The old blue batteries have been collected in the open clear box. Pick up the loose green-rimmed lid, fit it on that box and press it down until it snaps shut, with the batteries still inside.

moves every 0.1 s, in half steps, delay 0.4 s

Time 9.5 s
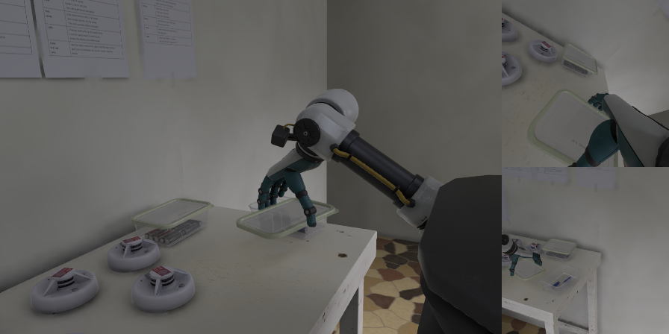C513 R513563428501600497444503583096t515482619i521616618m504617618r487616616l472609598e581553366

R504496538500540500500
R504496538500540500500t499516504m500498500r501495502
R505496540502540499500
R506496537502538499500
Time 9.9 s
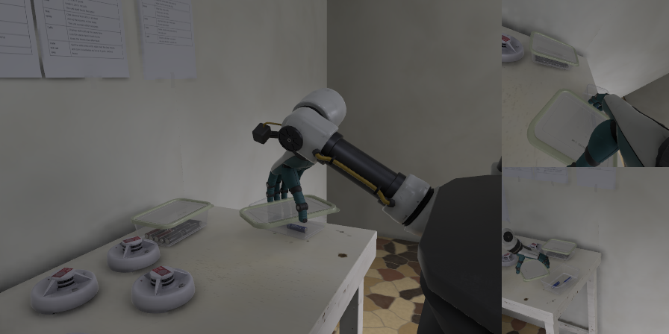C513 R514563436501600498469503595096t516482619i520616618m504617619r487616617l472609598e576552370

R507496539502540499500
R506496537500540500500t498516504i500492503
R504496538500540500500
R504496538502540499500
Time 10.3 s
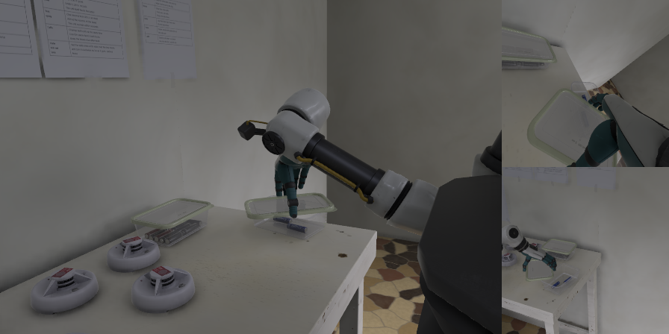C513 R515563445500600498497502600096t516482619i520616618m504617618r487616617l472609598e571549375

R506496537502540499500
R506496537500540500500
R506496537500538500500
R505496540500540500500
